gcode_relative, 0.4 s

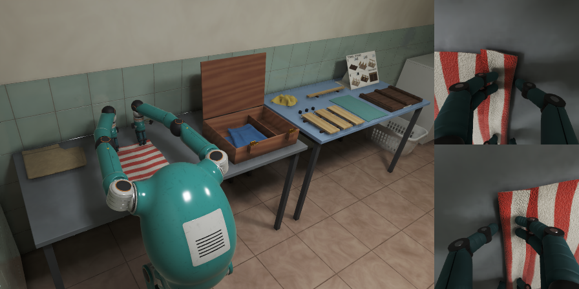R 692 -86 23, -3 -1 -100, -100 2 3, 28, tips 0 -23 146, 12 22 147, -12 22 147. L 692 84 22, -3 1 -100, 100 0 -3, 28, tips 0 23 145, 12 -22 146, -12 -22 146. Base. Camera -911 523 1153, 67 -49 -55, -55 -83 8

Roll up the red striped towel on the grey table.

T1 G91 G1 X-0.9 Y0.4 Z-1.0 A-0.3 B-0.4 C0.5 S19.1
T1 M100 (thumb) 0.0 5.2 -0.1
T1 M100 (index) 0.0 -4.7 -0.2
T1 M100 (middle) 0.0 -5.5 0.1
T2 G91 G1 X-1.6 Y0.1 Z-0.3 A0.0 B0.0 C0.0 S19.5
T2 M100 (thumb) 0.0 -4.5 -0.1
T2 M100 (index) 0.0 5.5 -0.2
T2 M100 (middle) 0.0 4.5 -0.2
